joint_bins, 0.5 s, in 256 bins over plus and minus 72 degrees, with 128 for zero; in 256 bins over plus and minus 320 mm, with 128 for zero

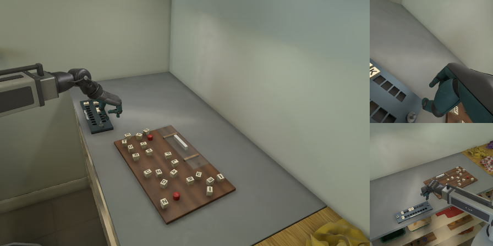R joints -7 87 33 -16 -53 27, 669 54 61, 0 0 -100, 97 -23 0, 14, tips 15 25 122, 15 71 123, 7 36 87, -8 31 79, -18 32 70. Torso joints 631. Base. Camera 217 -823 654, 60 59 -54, 72 -69 6

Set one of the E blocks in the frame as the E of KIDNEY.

150 128 126 145 132 99 36 128 128 128 128 128 128 128 128 128 128 128 128 128 128 128 128 128 128 128
